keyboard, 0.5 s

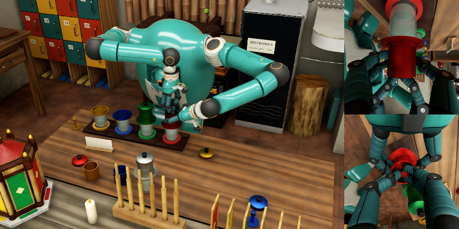R -17 801 1284, 0 100 -1, -62 -1 -78, 2, tips 0 -8 144, 12 11 146, -12 10 146. L -17 837 1278, -61 54 58, -69 -1 -72, 48, tips 0 34 145, 12 -32 146, -12 -31 146. Base. Camera 1723, -1 54 84, 100 2 0

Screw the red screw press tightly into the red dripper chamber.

R> r2 z12 thumb 0 -33 15 index 0 27 11 middle 0 26 11 L> r1 z5 thumb 0 34 11 index 0 -27 7 middle 0 -27 8
